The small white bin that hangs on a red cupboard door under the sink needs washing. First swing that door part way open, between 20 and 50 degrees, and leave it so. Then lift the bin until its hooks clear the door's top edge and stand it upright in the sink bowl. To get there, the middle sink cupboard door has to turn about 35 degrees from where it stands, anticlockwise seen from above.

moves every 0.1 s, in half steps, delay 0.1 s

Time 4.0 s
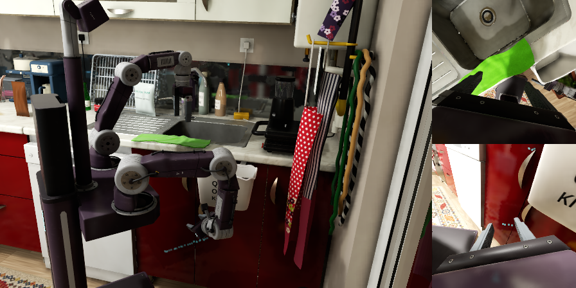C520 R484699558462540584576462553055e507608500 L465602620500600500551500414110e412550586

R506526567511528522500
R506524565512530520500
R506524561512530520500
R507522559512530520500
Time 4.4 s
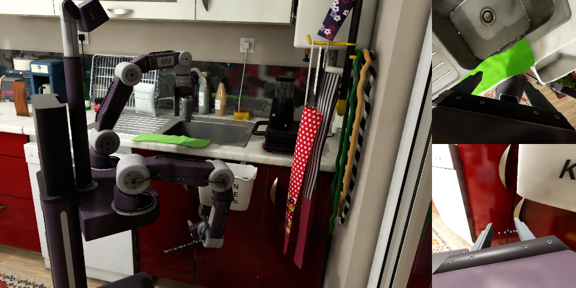C520 R485706573477526594592473530055e504626510 L465602620500600500551500414110e412550586

R507520557512530520500
R510518552512530520500
R510516548512532518500
R507514543514532516500
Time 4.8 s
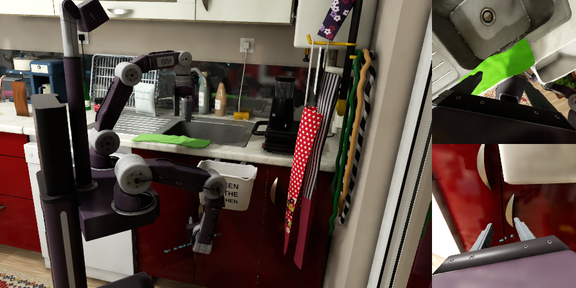C520 R487710583492517598598484510055e499635518 L465602620500600500551500414110e412550586

R505510537514532516500
R506506529516532514500
R503502523517530510500
R500498516515524508500
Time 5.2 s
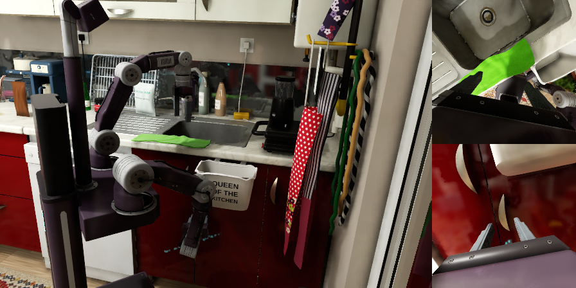C520 R488713590514507599599495486055e489646528 L465602620500600500551500414110e412550586

R499494510513518506500
R497494506
R498498504504504501500
hold
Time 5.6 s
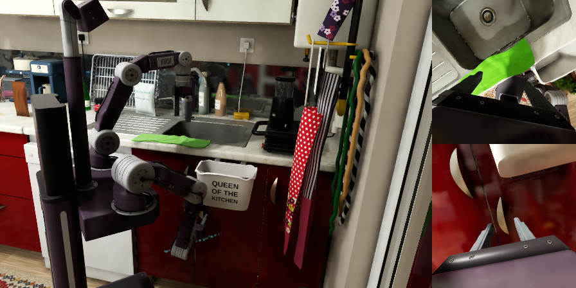C520 R489712591524501597597500476055e481651534 L465602620500600500551500414110e412550586

hold
R498500502
hold
R499502508
R499502520
R501502538
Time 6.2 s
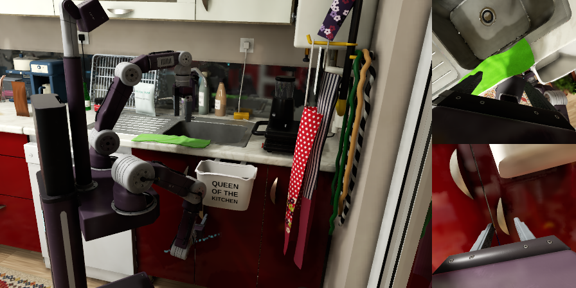C520 R489712592525500597597500475055e480651535 L465602620500600500551500414110e412550586

R503502553
R501504555
R500504544
R500502528
